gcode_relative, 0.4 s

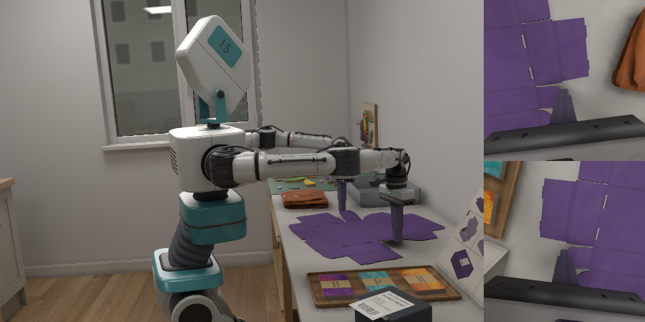R 602 -194 38, 0 -2 -100, 1 100 -2, 0. L 605 191 37, 0 2 -100, 1 100 2, 0. Base. Camera -211 -1413 559, 25 95 -17, 96 -26 -7

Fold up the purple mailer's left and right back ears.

T1 G91 G1 X-0.6 Y-6.7 Z7.3
T2 G91 G1 X0.2 Y6.4 Z7.4
